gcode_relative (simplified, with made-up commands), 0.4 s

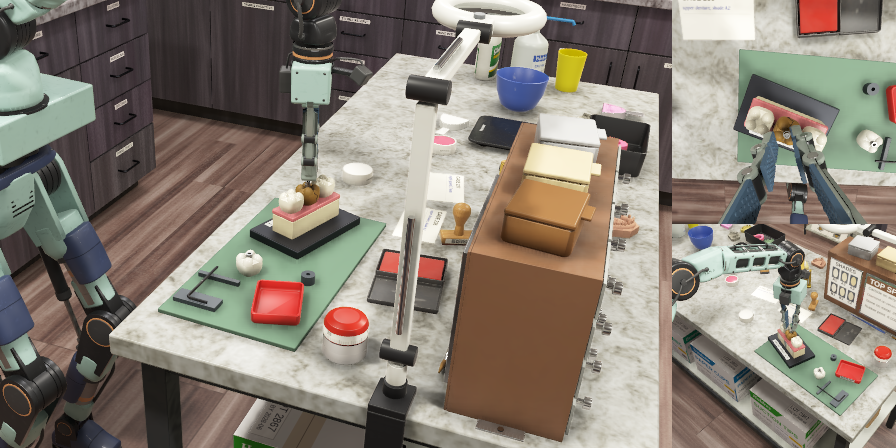R 661 14 133, 2 0 -100, 37 -93 1, 20. Base. Camera 1164 -1109 701, -33 81 -48, 92 40 5

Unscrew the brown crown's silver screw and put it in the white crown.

G91 G1 X-0.7 Y-3.0 Z-8.3 A0.0 B0.0 C0.0 S16.7
